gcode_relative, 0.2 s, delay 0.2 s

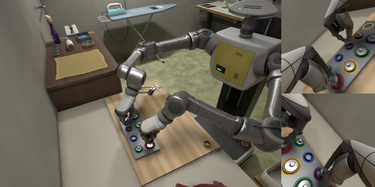R 788 -57 79, 0 -1 -100, 97 26 -1, 0, tips 17 39 134, 17 62 135, 7 48 68, -11 46 61. L 754 83 78, 0 -1 -100, -90 43 0, 1, tips 16 -38 134, 17 -60 135, 7 -49 67, -11 -46 60. Base. Camera 1003 483 713, -38 -68 -62, -84 53 -7

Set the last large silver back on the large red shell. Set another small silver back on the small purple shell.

T1 G91 G1 X-0.2 Y-0.3 Z0.1 A0.0 B0.0 C0.0 S0.3
T2 G91 G1 X-0.2 Y-0.4 Z0.2 A0.0 B0.0 C0.0 S0.0
